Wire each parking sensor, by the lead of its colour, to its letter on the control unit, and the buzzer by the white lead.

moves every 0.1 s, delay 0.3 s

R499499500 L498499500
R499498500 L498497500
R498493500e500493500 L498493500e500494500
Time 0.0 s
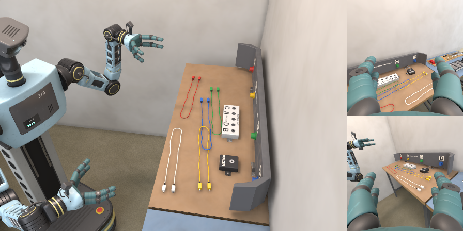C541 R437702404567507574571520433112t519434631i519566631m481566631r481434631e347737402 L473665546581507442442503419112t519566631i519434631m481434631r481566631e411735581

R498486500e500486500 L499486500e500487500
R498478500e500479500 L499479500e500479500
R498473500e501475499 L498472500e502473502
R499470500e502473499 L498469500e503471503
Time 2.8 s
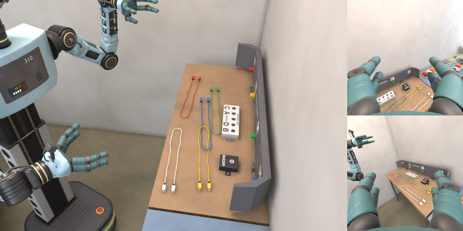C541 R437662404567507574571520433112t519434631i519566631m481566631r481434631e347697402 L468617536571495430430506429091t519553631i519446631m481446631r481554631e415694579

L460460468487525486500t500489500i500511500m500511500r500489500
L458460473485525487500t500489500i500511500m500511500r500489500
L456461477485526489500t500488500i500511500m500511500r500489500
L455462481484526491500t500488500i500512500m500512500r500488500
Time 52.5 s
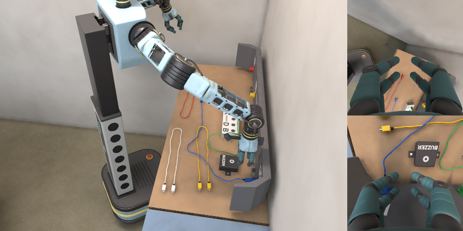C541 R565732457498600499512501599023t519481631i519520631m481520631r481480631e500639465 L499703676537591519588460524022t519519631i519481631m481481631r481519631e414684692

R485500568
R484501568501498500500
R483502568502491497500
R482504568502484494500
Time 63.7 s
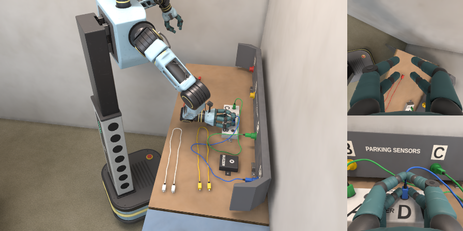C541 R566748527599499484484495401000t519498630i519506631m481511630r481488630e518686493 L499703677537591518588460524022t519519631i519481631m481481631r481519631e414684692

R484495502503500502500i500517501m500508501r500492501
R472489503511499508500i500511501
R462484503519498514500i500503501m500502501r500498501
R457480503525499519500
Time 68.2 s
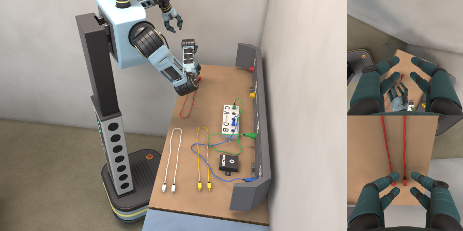C541 R521751627508598517403504523022t519481631i519519631m481519631r481481631e510704541 L499703677537591518588460524022t519519631i519481631m481481631r481519631e414684692

R502519504
R501516501
R500512500
hold
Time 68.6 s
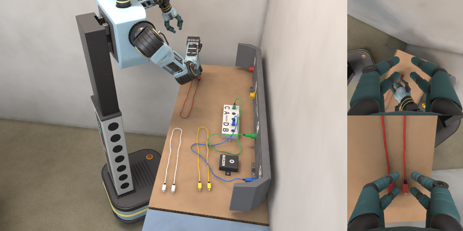C541 R523758630500600500403500523022t519481631i519519631m481519631r481481631e510699554 L499703677537591518588460524022t519519631i519481631m481481631r481519631e414684692

hold
hold
hold
hold
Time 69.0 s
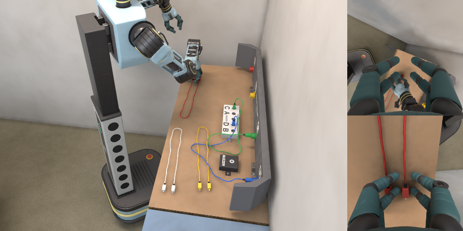C541 R523761630500600500403500523022t519481631i519519631m481519631r481481631e509699555 L499703677537591518588460524022t519519631i519481631m481481631r481519631e414684692

R500500498t500504500i500495500m500495500r500505500
hold
Rt500504500i500495500m500495500r500505500
R499501499t500504500i500495500m500495500r500505500
Rt500504500i500495500m500495500r500505500
R500501500t500504500i500495500m500499500r500501500
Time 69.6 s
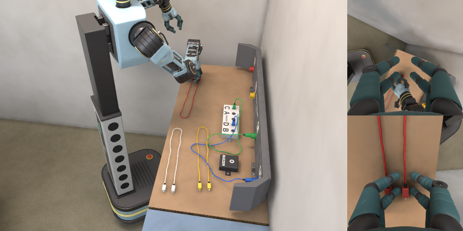C541 R523761630500600500403500523015t519485631i519516631m481515631r481484631e509699555 L499703677537591518588460524022t519519631i519481631m481481631r481519631e414684692

Rt500504501i500495500
Rt500504500i500495499r500500499
Rt500505500i500495500
Rt500506500i500495500
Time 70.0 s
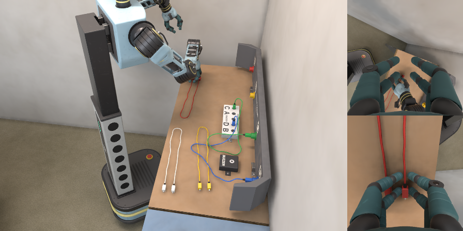C541 R523761630500600500403500523006t519489631i519511631m481514632r481486632e509699555 L499703677537591518588460524022t519519631i519481631m481481631r481519631e414684692

Ri500495500
Rt500507499i500494499
Rt500512494i500483491m500484493r500515494
Rt500526484i500463474m500464478r500535479
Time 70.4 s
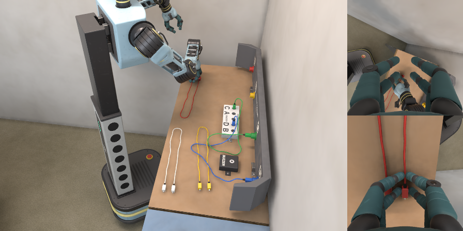C541 R523761630500600500403500523000t519492632i519508632m481514631r481485631e509699555 L499703677537591518588460524022t519519631i519481631m481481631r481519631e414684692

R499497499t500536471i500452452m500452458r500547460
R500488498500498498500t500537469i500451448m500452454r500547456
R502473494498492492500
R505458487496482484500t500534472i500454450m500453455
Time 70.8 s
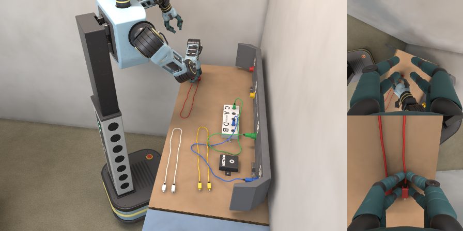C541 R523761630500600500403500523000t519493632i519508632m481512631r481488630e509699555 L499703677537591518588460524022t519519631i519481631m481481631r481519631e414684692

R509451476493475478500
R514451465490472475500
R519456456487473476500
R523462449485475477500
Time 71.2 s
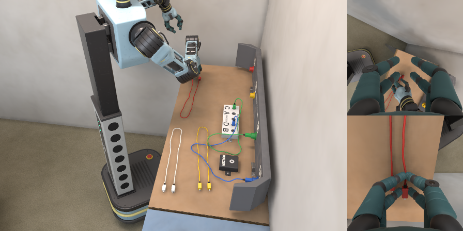C541 R524753629509600499401509514000t519496630i519505631m481511631r481488630e511698553 L499703677537591518588460524022t519519631i519481631m481481631r481519631e414684692

R525468445484477478500
R525473443483479480500
R526478441482481481500
R527481439482482481500
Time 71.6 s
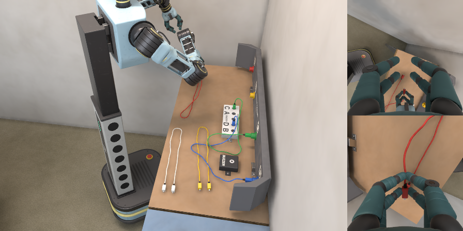C541 R532736613542590494412539475000t519496630i519505631m481511631r481488630e523692539 L499703677537591518588460524022t519519631i519481631m481481631r481519631e414684692

R528485438481483481500
R528489438479484481500
R529494438478485481500
R529498437476486481500
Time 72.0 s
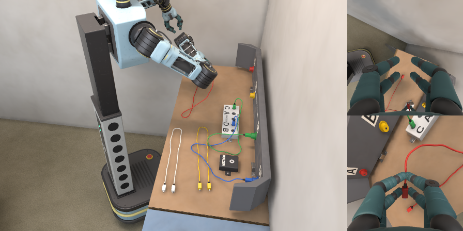C541 R541728595562578490429550450000t519496630i519505631m481511631r481488630e529687527 L499703677537591518588460524022t519519631i519481631m481481631r481519631e413684692

R529503438474487481500
R529509439472488480500
R529517444469489479500
R528525450467490478500
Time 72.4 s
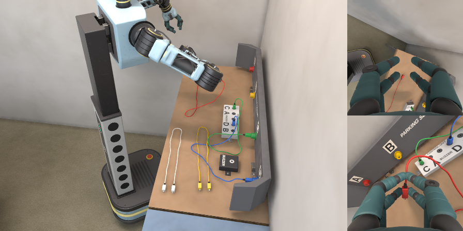C541 R554725571583555487457547423000t519496630i519505631m481511631r481488630e532676506 L499703677537591518588460524022t519519631i519481631m481481631r481519631e413684692

R524529462469492479500e494514502
R518530475473495481500e491525509
R511527486479497486500e490527511
R506522493484499490500e491524512
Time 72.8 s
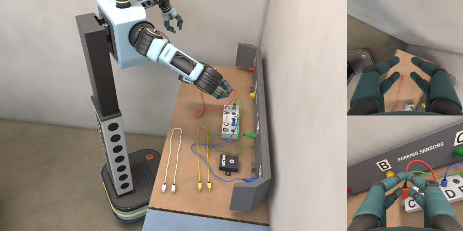C541 R565731552595525484478523405000t519496630i519505631m481511631r481488630e529675500 L499703676537591518588460524022t519519631i519481631m481481631r481519631e414684692

R502515497491500495500e494516509
R500508499496500498500e497508505
Re499502501
hold
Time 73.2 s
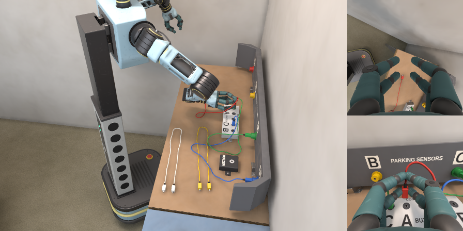C541 R570740547599504484484501401000t519496630i519505631m481511631r481488630e526684504 L499703677537591518588460524022t519519631i519481631m481481631r481519631e414684692

R500499500500500500500
hold
R499503501499500499500
R498508502497500497500
R497511502496499496500
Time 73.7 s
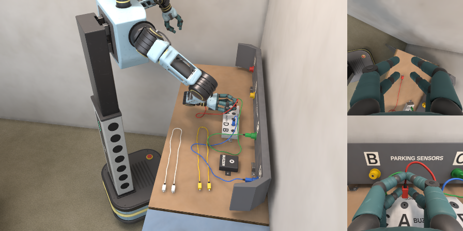C541 R570741547599502484484499401000t519496630i519506631m481511631r481488630e526684504 L499703677537591518588460524022t519519631i519481631m481481631r481519631e414684692

R498510501
R498509500
R499508499
R499508499
